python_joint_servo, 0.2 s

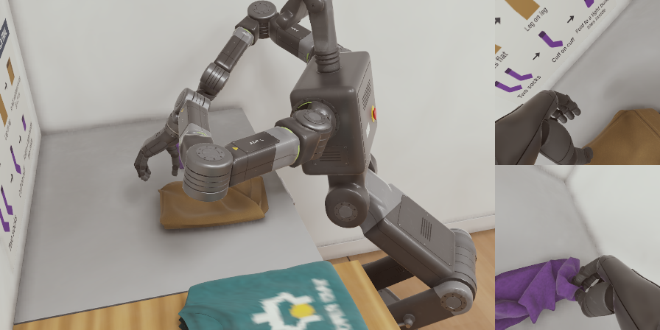R joints 118 29 -113 114 65 -86 107, 500 -126 869, -3 -9 -100, 93 -37 0, 0, tips 11 52 118, 24 55 124, 3 62 126, -12 54 122, -28 56 109. L joints 117 66 -97 132 66 -87 82, 443 259 932, 0 0 -100, -96 -27 0, 56, tips 15 -11 124, 21 -83 125, 4 -83 125, -13 -83 122, -28 -85 109. Torso joints 194. Base. Camera -231 1507 1746, 28 -82 -50, -95 -30 -5
right.servo_j([2.062, 0.505, -1.975, 1.995, 1.141, -1.498, 1.869])
right.gripper.move(0.000)
right.move_thumb(0.011, 0.052, 0.118)
right.move_index(0.024, 0.055, 0.124)
right.move_middle(0.003, 0.062, 0.126)
right.move_ring(-0.012, 0.054, 0.122)
right.move_little(-0.028, 0.056, 0.109)
left.servo_j([2.046, 1.150, -1.699, 2.311, 1.146, -1.512, 1.436])
left.gripper.move(0.056)
left.move_thumb(0.015, -0.011, 0.124)
left.move_index(0.021, -0.083, 0.125)
left.move_middle(0.004, -0.083, 0.125)
left.move_ring(-0.013, -0.083, 0.122)
left.move_little(-0.028, -0.085, 0.109)
torso.move(0.194)
base.move(0.000, 0.000, 0.000)

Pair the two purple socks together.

right.servo_j([2.058, 0.532, -1.966, 1.984, 1.109, -1.398, 1.702])
right.move_thumb(0.021, 0.078, 0.100)
right.move_index(0.020, 0.036, 0.115)
right.move_middle(0.005, 0.047, 0.119)
left.move_index(0.021, -0.082, 0.125)
